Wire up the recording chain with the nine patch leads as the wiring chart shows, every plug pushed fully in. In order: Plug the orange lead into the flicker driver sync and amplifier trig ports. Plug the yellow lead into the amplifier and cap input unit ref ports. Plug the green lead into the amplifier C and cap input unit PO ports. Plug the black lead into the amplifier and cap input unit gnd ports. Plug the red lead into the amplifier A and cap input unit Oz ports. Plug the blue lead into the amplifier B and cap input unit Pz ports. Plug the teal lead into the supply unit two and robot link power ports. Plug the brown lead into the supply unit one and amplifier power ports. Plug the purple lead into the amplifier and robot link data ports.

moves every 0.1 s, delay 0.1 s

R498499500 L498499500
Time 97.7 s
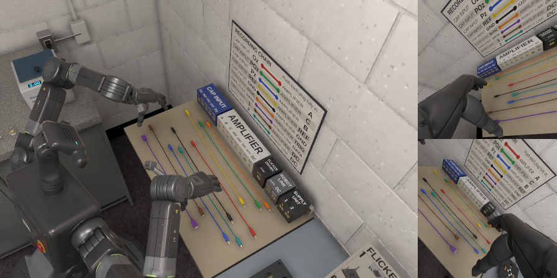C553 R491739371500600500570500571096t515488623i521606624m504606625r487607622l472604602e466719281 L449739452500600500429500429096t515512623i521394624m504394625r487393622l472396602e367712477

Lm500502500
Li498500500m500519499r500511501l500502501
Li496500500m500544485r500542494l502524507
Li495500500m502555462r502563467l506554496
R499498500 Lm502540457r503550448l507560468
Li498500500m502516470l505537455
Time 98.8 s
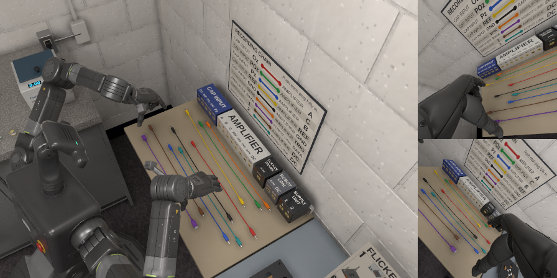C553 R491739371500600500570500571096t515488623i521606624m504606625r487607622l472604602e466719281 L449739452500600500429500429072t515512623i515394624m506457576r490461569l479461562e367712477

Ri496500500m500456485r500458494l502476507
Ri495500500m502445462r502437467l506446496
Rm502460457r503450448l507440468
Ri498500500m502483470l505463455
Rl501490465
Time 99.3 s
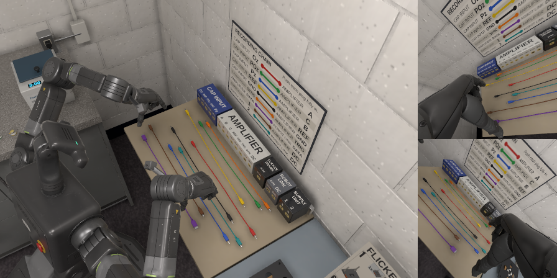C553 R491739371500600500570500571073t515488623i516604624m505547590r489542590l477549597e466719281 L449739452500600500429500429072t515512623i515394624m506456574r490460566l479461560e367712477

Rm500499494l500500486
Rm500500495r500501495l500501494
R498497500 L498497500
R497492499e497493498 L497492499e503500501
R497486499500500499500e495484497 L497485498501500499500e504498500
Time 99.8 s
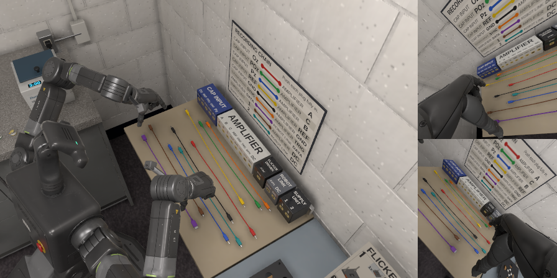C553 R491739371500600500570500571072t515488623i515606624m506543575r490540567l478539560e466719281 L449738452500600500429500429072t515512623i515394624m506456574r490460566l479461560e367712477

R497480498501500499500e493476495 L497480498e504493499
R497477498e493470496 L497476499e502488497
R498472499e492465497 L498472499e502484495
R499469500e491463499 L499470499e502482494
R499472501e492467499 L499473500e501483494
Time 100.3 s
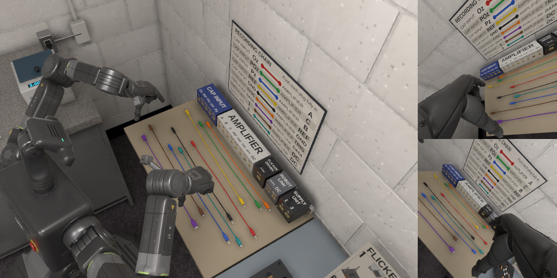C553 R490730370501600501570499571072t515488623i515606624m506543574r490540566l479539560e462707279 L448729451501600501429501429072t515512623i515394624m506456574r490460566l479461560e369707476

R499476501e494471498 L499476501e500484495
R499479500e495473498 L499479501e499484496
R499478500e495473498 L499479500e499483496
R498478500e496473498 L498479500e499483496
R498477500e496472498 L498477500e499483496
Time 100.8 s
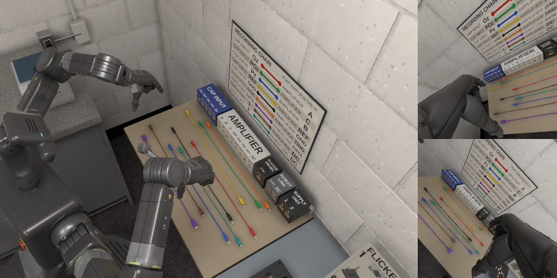C553 R490717370500600501570499571072t515488623i515606624m506543574r490540566l479539560e459691278 L448716451501600501429501429072t515512623i515394624m506456574r490460566l479461560e369698473

R499476501e496471499 L499477500e500482495
R499476501e496472500 L499477501e500482495
R499478501e497474499 L499478501e500483496
R499478501e497474499 L499478501e500482496
R499477501e497473500 L500478500e500482496
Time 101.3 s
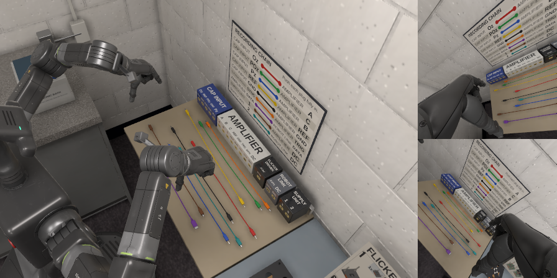C553 R490705371500600501570499571072t515488623i515606624m506543574r490540566l479539560e457677278 L448705451501600501429501429072t515512623i515394624m506456574r490460566l479461560e369690471

R499477501e498474500 L500478501e501483496
R499478501e498474500 L499478501e501483497
R500478501e498474500 L499478501e501483497
R500477501e498475501 L499478501e502484497
R499477501e499477501 L499478501499500500500e503485497
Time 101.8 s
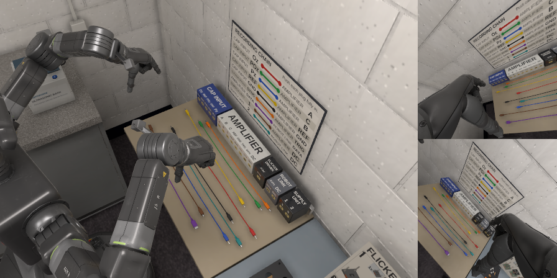C553 R491695371500600501570499571072t515488623i515606624m506543574r490540566l479539560e456663278 L448694451501600501429501429072t515512623i515394624m506456574r490460566l479461560e369681469

R499479501500500500500e500478500 L499480501e503486497
R499480501e500477500 L500480501e504487498
R499482501e501478500 L500483501e504489499
R499487501499500500500e501482500 L499487501e505493499
R499492500e501490500 L499493501e505499499
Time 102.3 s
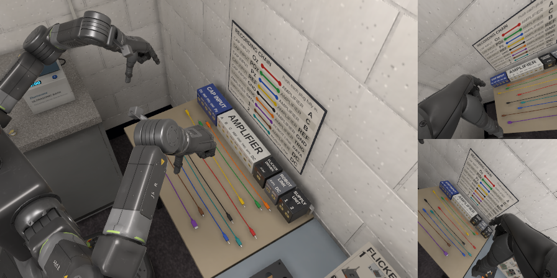C553 R491684371500600501570499571072t515488623i515606624m506543574r490540566l479539560e455651278 L449684452501600500429500429072t515512623i515394624m506456574r490460566l479461560e370674468

R499497500 Le505504499
hold
hold
hold
hold
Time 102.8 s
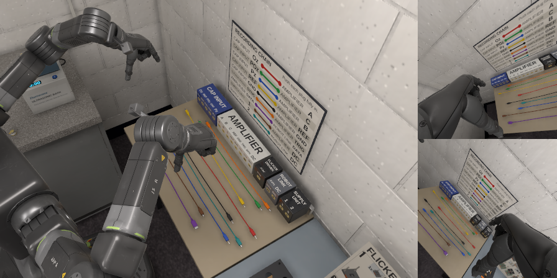C553 R491683371500600500570500571072t515488623i515606624m506543574r490540566l479539560e456649278 L449682452501600500429500429072t515512623i515394624m506456574r490460566l479461560e372674468

R500499500
R504501497501501500500
R511505492501502500500
R518510487501504499500
R524516482501505498500
R527522479501505498500
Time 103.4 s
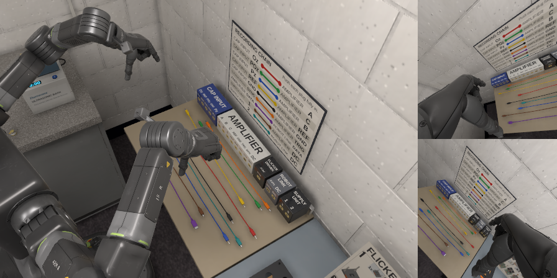C553 R494685369500600501572499570072t515488623i515606624m506543574r490540566l479539560e457652276 L449682452501600500429500429072t515512623i515394624m506456574r490460566l479461560e372674468

R530530477501505499500
R532537477500505499500e509534486
R532546479500504499500
R529553483499503498500
R524562489498502499500e513551494
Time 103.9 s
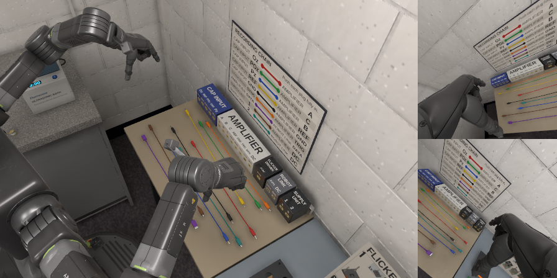C553 R511702357502600503578497563072t515488623i515606624m506543574r490540566l479539560e461669269 L449682452501600500429500429072t515512623i515394624m506456574r490460566l479461560e372674468

R518567497497499499500e514555499
R511572507496496499500e517559506
R503572519496493497500e516558512
R496572529495491496500e515554518
R492565536494489495500e515552525
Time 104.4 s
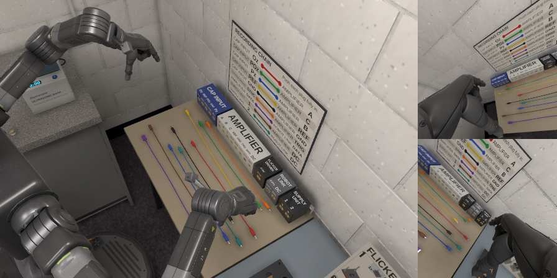C553 R520737357503600498576498565072t515488623i515606624m506543574r490540566l479539560e469697270 L449682452501600500429500429072t515512623i515394624m506456574r490460566l479461560e372674468

R491554541493488492500e515546532
R488547546492487490500e515541537
R484538551492485488500e515533543 L498499500
R480530556492484486500e514529545
R478521557493483485500e512523546
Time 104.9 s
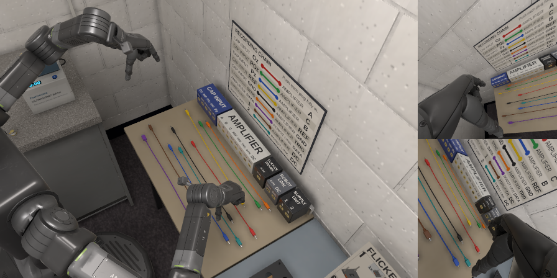C553 R516765378518598488559499581072t515488623i515606624m506543574r490540566l479539560e477720287 L449682452501600500429500429072t515512623i515394624m506456574r490460566l479461560e372674468

R475514558494482483500e511517548
R474507556495482483500e509512546
R473501553496483483500e507508544
R475497547497485483500e505505541
R476494542498486484500e504501536
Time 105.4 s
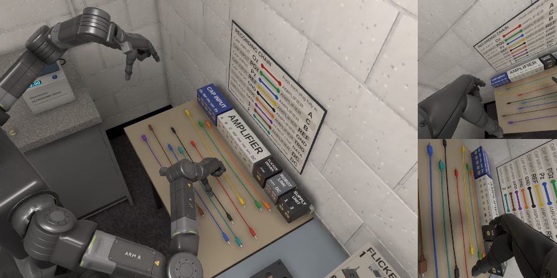C553 R507772404545588487534496594072t515488623i515606624m506543574r490540566l479539560e482728311 L449682452501600500429500429072t515512623i515394624m506456574r490460566l479461560e372674468

R478493536498487486500e502500532
R481492530499490488500e501499527
R485493522500492490500e501498520
R489495515500494493500e501498513
R493496507
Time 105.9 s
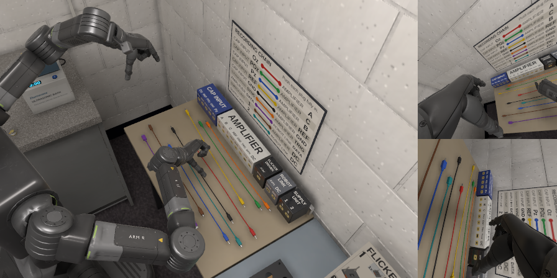C553 R497768423567574497512493599072t515488623i515606624m506543574r490540566l479539560e483728326 L449682452501600500429500429072t515512623i515394624m506456574r490460566l479461560e372674468

R497497502500499499500
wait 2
R499499500
hold
R498498500
hold
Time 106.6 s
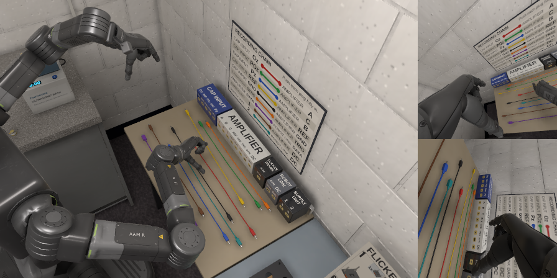C553 R495767426571571499508493599072t515488623i515606624m506543574r490540566l479539560e483728328 L449682452501600500429500429072t515512623i515394624m506456574r490460566l479461560e372674468

R498498500
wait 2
Rt500501500i500499500 L494507506504504502500t500499500i500501500e492499505
Rt500506502i500494502 L490516513508507504500t500494502i500506502e482499511
Rt500511501i500489501 L486524519511509504500t500489501i500511501e473497515
R498498500t500515501i500485501 L484528522511509503500t500485501i500515501e471501516
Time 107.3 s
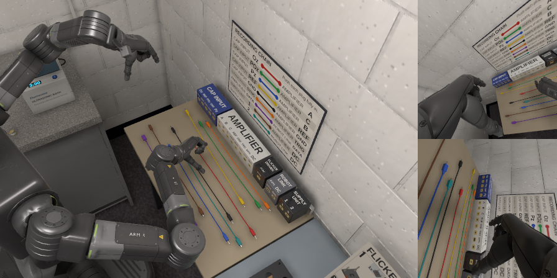C553 R495767426571571499508493599069t515490624i515603624m506543574r490540566l479539560e483728328 L447686455498600505426502433069t515510624i515396624m506456574r490460566l479461560e369674470

Ri500489500 L481533525511509504500i500512500
Rt500510500i500490500 L480536528510509504500t500490500i500511500
Rt500512500i500488500 L479539530510509504500t500488500i500512500
Rt500512500i500489500 L479540531510509504500t500488500i500511500
Rt500510500i500489500 L481534526509507503500t500490500i500512500
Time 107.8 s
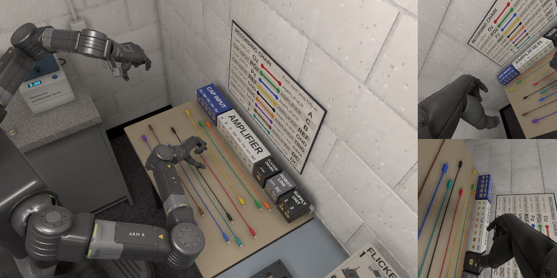C553 R495767426571571499508493599039t515509625i515583626m506543574r490540566l479539560e483728328 L439703468494597524416508446039t515491625i515418626m506456574r490460566l479461560e354680479

Rt500509500i500488500 L485526520507505502500t500491500i500512500
Rt500509500i500488500 L488522516505505502500t500491500i500512500
Rt500510500i500494500 L489522516505505502500t500490500i500506500
Rt500504500 L488522517505504502500t500499499i500503499
Rt500505498i500493498m500500499r500500499l500500499 L488522517506504502500t500494498i501509498m500500499r500500499l500500499
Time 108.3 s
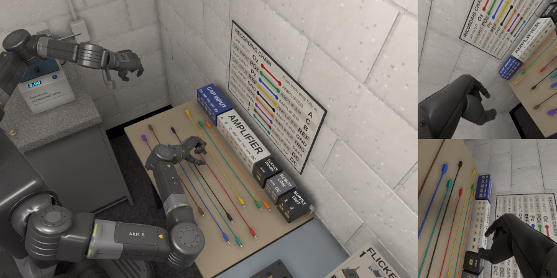C553 R495767426571571499508493599015t515525625i516566626m506543574r490540566l479539560e483727328 L431717480493593537410510457015t515476625i516435626m506456574r490460566l479461560e342689483

Rt500502500i500497500m500501500r500500499l501500500 L488522517506504502500t500496500i500502500m500500501r499500500l501500500
Rt500503499i500497499 L488523517506505502500t500497501m500500501r499500500
Rt501508498i501494498m500500499r500501498l500500499 L484529521507507502500t500498501i499497501r500500501
Rt500502500i500501500m500500501r500500501l500500501 L481537527509508503500t500496499i500504499m500500499r500500499
Rt500503500i500497500m500499500r499500500l500500499 L479540529510508504500t500499500i500499500m500500499r501500500
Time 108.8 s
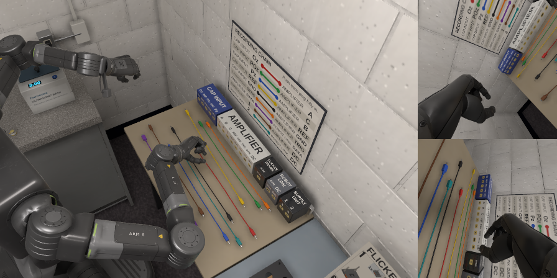C553 R495767426571571499508493599006t516531623i516560624m506544574r490540565l479539559e483727328 L425729490493588547407511466009t515471625i516438625m506456575r490460566l479461560e331696485

Rt500507498i501492498m500500497r500500498l500500498 L481539527511509504500
Rt499500500i499501500m500500501r500500501l500500501 L483535524511509504500
Rt499496501i499506501m500500501r500500501l500500501 L485532520511509504500m500500501
Rm500500502r500500502 L489525514510508503500r499500500
Rt500497501 L492519509509508503500
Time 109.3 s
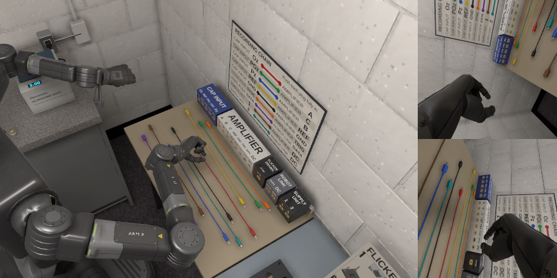C553 R495767426571571499508493599003t515534623i516560624m506543574r490540566l479539559e483727328 L416748504495577563402508482008t515470625i516437625m506456574r491460566l479461560e318704484

L496512504506506502500
L498507502504503501500
L499502500
hold
hold
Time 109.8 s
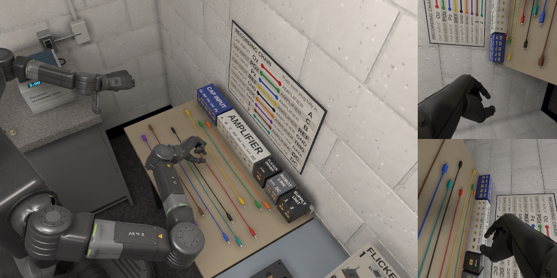C553 R495767426571571499508493599007t515531624i516563625m506543574r490540566l478539559e483727328 L414755507498570571401507491008t515470625i516437625m506456575r490460566l479461560e315707483

hold
hold
R500498498 L499497498
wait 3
B501500499
B507496493
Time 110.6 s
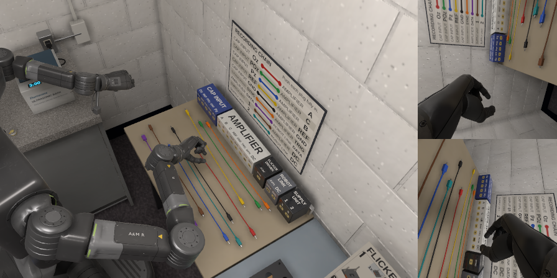C553 R495767426571571499508493599007t515531624i516563625m506543574r490540566l478539559e483727327 L414754507498570571401507491008t515470625i516437625m506456575r490460566l479461560e315707483

B518488482
B530479469
B540472458
B546468452
B548466450
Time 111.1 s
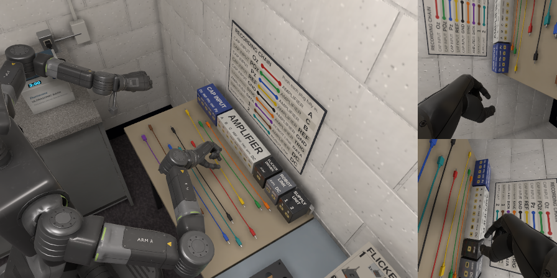C553 R508766419571570495514493599007t515531624i516563625m506543574r490540566l478539559e493727320 L433754505503570571400507497008t515470625i516437625m506456575r490460566l479461560e339707489

B547467451
R497498499 B541472456
B534477464
B522485477
B510494490
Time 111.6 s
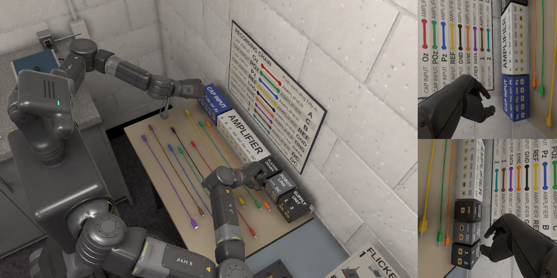C553 R549767396568571482532493594007t515531624i516563625m506543574r490540566l478539559e512727303 L491754494515570569401506516008t515470625i516437625m506456575r490460566l479461560e388707496

hold
hold
hold
hold
hold
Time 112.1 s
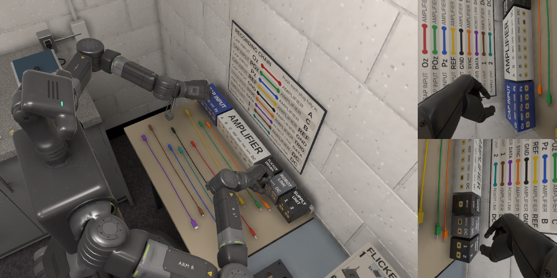C553 R551766393568570481534493594007t515531624i516563625m506543574r490540566l478539559e514727301 L494754493517570569402507517008t515470625i516437625m506456575r490460566l479461560e393707496

hold
hold
hold
hold
hold
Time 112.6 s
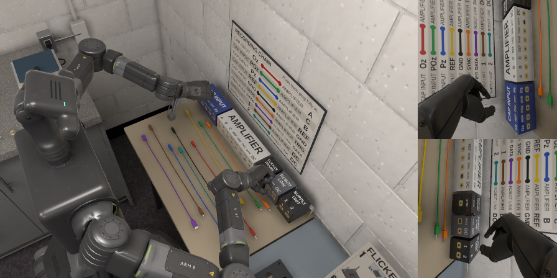C553 R552767393568571480534493594007t515531624i516563625m506543574r490540566l478539559e514727301 L495754492517570569402507517008t515470625i516437625m506456575r490460566l479461560e393707496

R500506499 L500508499
R500512499 L500518499
R499519499 L500528499
R499521499 L500531499
R498525499 L500536498
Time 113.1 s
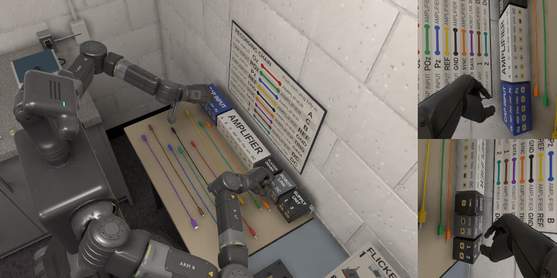C553 R552771393568571480534493594007t515531624i516563625m506543574r490540566l478539559e513729302 L496760493517570569402507517008t515470625i516437625m506456575r490460566l479461560e394710496

R499526499 L501538499
R499528499 L501541499e506518495
R500527499 L501540499e507517494
R499526498 L500538499e506517494
R499523499 L500534499
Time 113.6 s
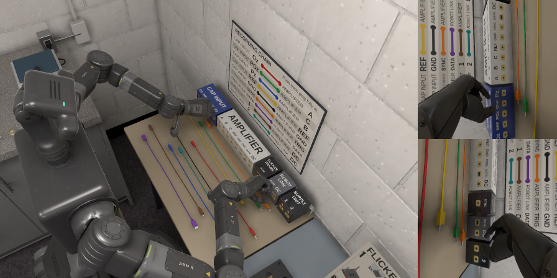C553 R552784393568571480534493594007t515531624i516563625m506543574r490540566l478539559e510736302 L496779492517571569402507517008t515470625i516437625m506456575r490460566l479461560e397719493

R499519499 L500528499
R500513499 L500520499500501499500
R499508499 L500511499
R499505499 L499506499
hold
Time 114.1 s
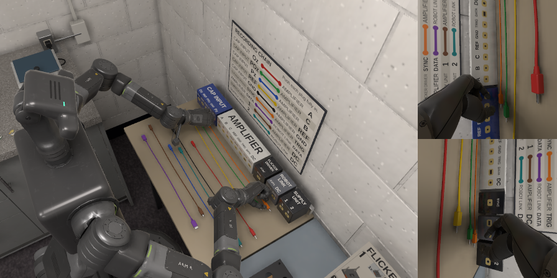C553 R552794393568571480534493594007t515531624i516563625m506543574r490540566l478539559e508740303 L496794492518570569402507518008t515470625i516437625m506456575r490460566l479461560e399726490

hold
hold
R503504501500501500500t500505500i500497500e501500504 L503504501t500494500i500505500
R506509502e500502507 L506510503
R506512503500501499500t500505500e499504507 L506513503500500501500t500495500i500505500
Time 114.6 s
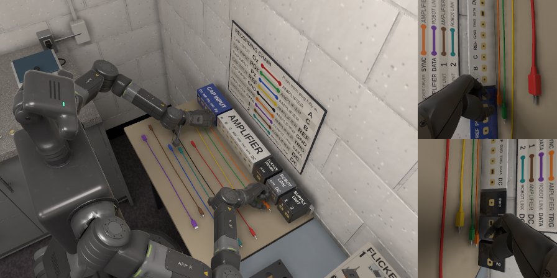C553 R553796393568571480535493594004t515533624i516561625m506543574r490540566l478539559e508740304 L497796493518570569402507518004t515467625i516439626m506456575r490460566l479461560e399727490

R504511501i500497500 L504511502t500495499i500505499m500500499
R501509500i500499500 L501509500t500499500i500501500
R499506499t501507498i501494498m500500498r500500498l500500499 L499506499
R499505495t502513496i502488496m500500497r500500497l501500497 L498505495
R500504492t503516494i503485494m500500497r500500497 L497505491
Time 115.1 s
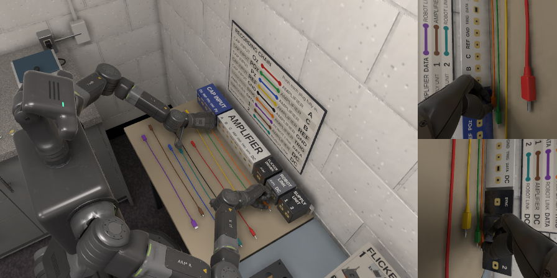C553 R554800394569570480535493593000t514538624i516558625m506544573r490540565l478539559e507742307 L499800493517570569402507518000t513463624i516443626m506456574r490460566l479461560e402729488

R501504487500500501500m500500497r500500497l501501497 L496504485
R501504484m500500497r500500497 L495504480t502500500i500502500
R501505480m500500497r500500497l500500498 L494503477
R501505479m500500497r500500497l500500498 L494501478i501505499
R501504478m500500497l500500498 L495499479t502499499e503502498
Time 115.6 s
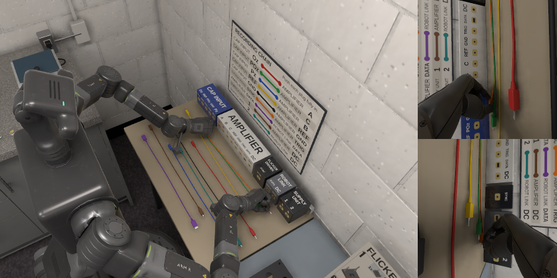C553 R555800389569570481535492593000t515544622i517556624m506544568r490540560l479540555e507741302 L497801486517571569402507518001t515465625i515441626m506456574r490460566l479461560e401731488

R501504479m500500497r500501497l500501498 L496499481t502498499i501504498
R501505482 L497499483i501504498
R501504485499502501500m500500497l500501498 L497500487t501497499
R500501490499508501500m500501498r499501499 L500499493t500497499i500503499
R500497496499515501500t501508497 L504499499t500493498i501507498m500500499r500500499l500500499
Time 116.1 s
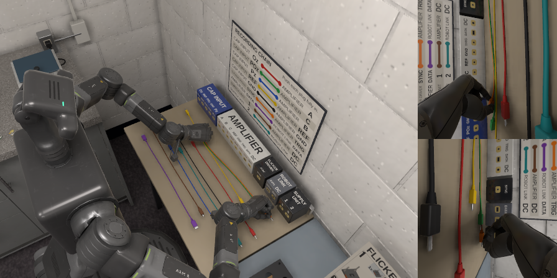C553 R555800382568570480536492593000t515544622i517556624m507544564r490541557l478541552e506739295 L495801478517571569402506518001t516465624i516442625m506456574r490460566l479461560e402733486

R500494501499519501500t501503499i501492498m500500502r500500501l500500501e502508523 L509499504t501487496i502512496m500500497r500500497l500500497
R501491503499521500500t500494501i499501500m500497504r500500504l501498505e502507527 L513499507t501482494i503517494
R501492504500520500500t500488503i498508502m500499509r500499508e501508528 L511499507m500500497r500500497l501500497
R499494504500520500500t500489502i498509502m500500508r500499507l501499506e499510529 L508498506500498499500t502484494i502515494m500500497r500500497
R499497503500520500500e498510530 L505495502500492499500t502486495i502513495m500500497l501499498
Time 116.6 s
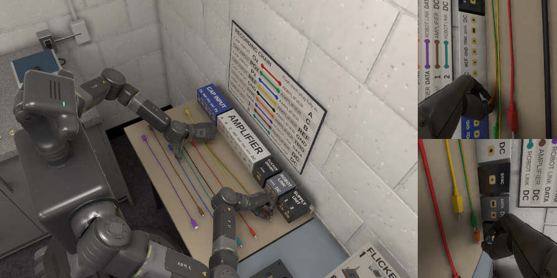C553 R555797382557571459564493576000t515536624i516559625m507543570r490540563l479539556e506743305 L500801480517571569402506518000t514464624i517444625m506456570r490460563l479461556e405733486

R500498503499520500500r500500502l500500502 L503491500500485500500t501490497i501509497l500500498
R501499503500520500500m500500501l500500501 L502489498500481500500t501497499i501503499m500500501r500500501l500500501
R501499503500519500500 L501490498500481500500t500501500i500499500m500500502
R500499502500512499500 L502492498501480500500t500501500i500499500e522506487
R499498501 L502494498501480500500t500501500i500498500e524506485
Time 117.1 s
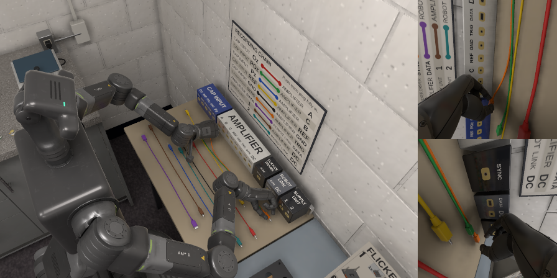C553 R555797383540571442586493551007t515531624i515563626m507543574r490540566l479539559e504747320 L501798481498571570401507491002t514466624i517442626m506456570r490460562l479460556e412736482

L502496498501480500500t500502500i500498500
R499499499500500500500 L501497498500480500500t500503500i499497500
L501499499500480500500i499497500m500500501r500500501
L502499499500481500500m500500502r500500502l500500502
L501499499501488500500t501501500m500500502
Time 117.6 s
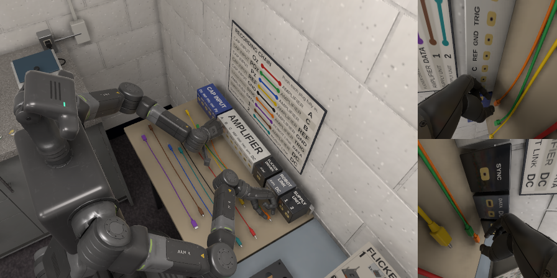C553 R555797383539571441587493549007t515531624i515563626m507543574r490540566l479539559e504748322 L501797480474571566410507457006t514469624i516439626m506456571r490460563l479460556e423739474

Lt501500500i499499500m500500502r500500502
Lm500500502l500500501
R499498500 Lr500499501l500500501
hold
hold
Lr500500501
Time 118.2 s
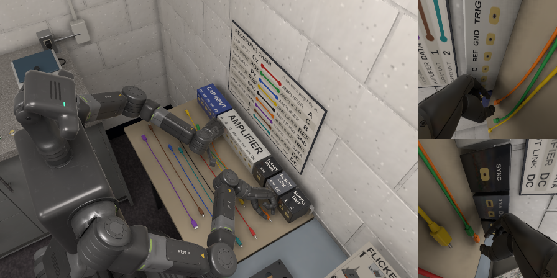C553 R555797383539571441587493549007t515531624i515563626m507543574r490540566l479539559e504748322 L501797480469570564413507451007t515469624i515437626m506456574r490460565l478460559e426741470

L500499501
hold
hold
hold
L498499501500506500500
L496498502500513500500
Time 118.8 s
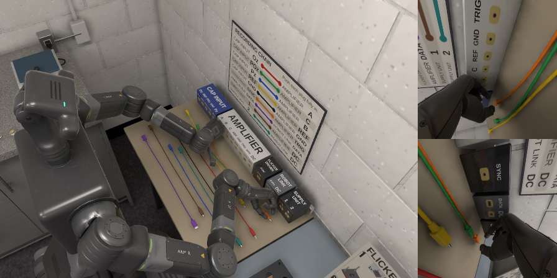C553 R555797383539571441587493549007t515531624i515563626m507543574r490540566l479539559e504748322 L501797480470570564413507451007t515469624i515437626m506456574r490460566l478460559e426741470

L494498504500516500500
L494498504500517500500e480490519
L495499503499516500500
L497499501499514500500
L498499500500510500500
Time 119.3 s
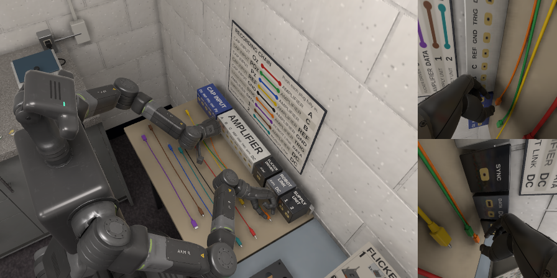C553 R555797383539571441587493549007t515531624i515563626m507543574r490540566l479539559e504748322 L500797482487570570404507475007t515469624i515437626m506456574r490460566l478460559e417737479

L498499500500505500500
L499499500500502500500
L499499499
hold
hold
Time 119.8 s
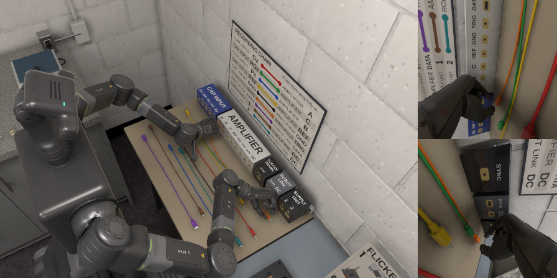C553 R555797383539571441587493549007t515531624i515563626m507543574r490540566l479539559e504748322 L500797483493570571401507484007t515469624i515437626m506456574r490460566l478460559e414736481

hold
R497502503500498500500 L499506498500498499500
R494505506500495500500 L499512497500496499500
R495509505 L500514497
R498510502 L500509499
R499509500 L499505499
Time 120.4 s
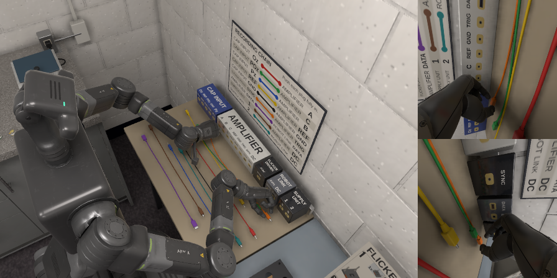C553 R554799385542571443585493553007t515531624i515563626m507543574r490540566l479539559e503748322 L500800482491571570402507481007t515469624i515437626m506456574r490460566l478460559e415738479

R499506500t500502500i501496500 Lt500497500i500503500
R499503499t500505500i501494500 L499501499t501495500i501506500
R500503499i501494500 L500501500
Rt502505500i501494500 L500501500t502495500i501506500
Rt502505500i501493499 L500501500t502499500i500506500
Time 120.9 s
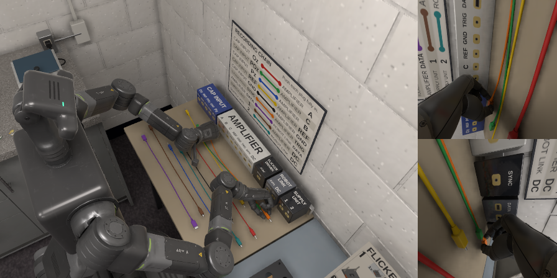C553 R553802385542571443584493553002t513534624i516559626m507543574r490540566l479539559e502750324 L499802482491571570402507481002t513466624i516442626m506456574r490460566l478460559e415739478

R500502498t502502500i500496499 Lt503494498i501507497r500500499
Rt503508497i502490496m500500499r500500499l500500499 Lt503487496i502512495m500500497r500500497l501500498
Rt504515495i503484494m500500497r500500497l500500497 Lt504481493i503517492
R499500498500499500500t504518493i504481492 L499499499m500500497r500500497l501499497
R496488498500496501500t503517494m500500497r500500497l501501497 L497487497500503500500m500500497r500500497
